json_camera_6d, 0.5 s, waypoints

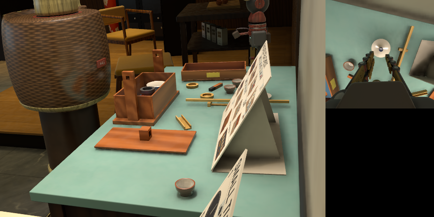R 372 -132 1497, 8 93 36, -7 36 -93, 38. Base. Camera 1313, -9 -93 -35
{"arm": {"position": [0.372, -0.132, 1.497], "rotation": [0.994, -0.052, -0.091, -0.066, 0.362, -0.930], "gripper": 0.038}, "base": [0.000, 0.000, 0.000]}

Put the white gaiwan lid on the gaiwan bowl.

{"arm": {"position": [0.386, -0.126, 1.495], "rotation": [0.992, -0.052, -0.113, -0.086, 0.364, -0.927], "gripper": 0.038}, "base": [0.000, 0.000, 0.000]}
